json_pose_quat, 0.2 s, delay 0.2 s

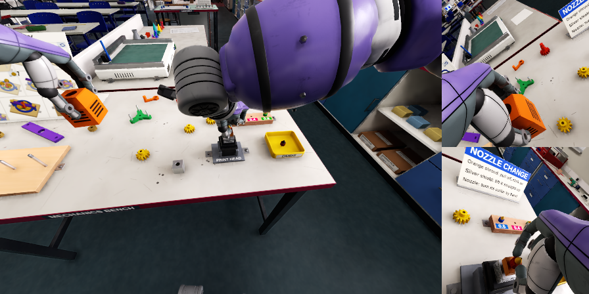R 508 25 95, 8 -4 -100, 91 -40 9, 3, tips 8 34 106, 20 58 109, 7 45 63, -10 43 56. L 427 320 207, 0 0 -100, -97 -24 0, 45, tips 16 -19 125, 24 -78 126, 6 -78 125, -10 -44 55. Camera 196 10 378, 66 8 -75, 12 -99 0
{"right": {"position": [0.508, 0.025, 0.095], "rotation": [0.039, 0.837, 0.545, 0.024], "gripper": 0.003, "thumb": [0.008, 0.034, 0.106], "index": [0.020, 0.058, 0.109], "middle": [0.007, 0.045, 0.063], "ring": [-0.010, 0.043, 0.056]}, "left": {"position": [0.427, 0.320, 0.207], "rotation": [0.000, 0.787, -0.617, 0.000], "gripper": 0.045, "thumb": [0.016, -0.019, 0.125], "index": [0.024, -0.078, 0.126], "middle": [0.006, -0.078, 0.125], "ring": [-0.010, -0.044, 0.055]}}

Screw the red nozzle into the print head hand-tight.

{"right": {"position": [0.501, 0.033, 0.117], "rotation": [0.038, 0.831, 0.554, 0.024], "gripper": 0.010, "thumb": [0.009, 0.027, 0.107], "index": [0.019, 0.066, 0.109], "middle": [0.007, 0.044, 0.065], "ring": [-0.010, 0.042, 0.058]}, "left": {"gripper": 0.029, "thumb": [0.017, -0.038, 0.121], "index": [0.023, -0.068, 0.124], "middle": [0.006, -0.070, 0.123]}}
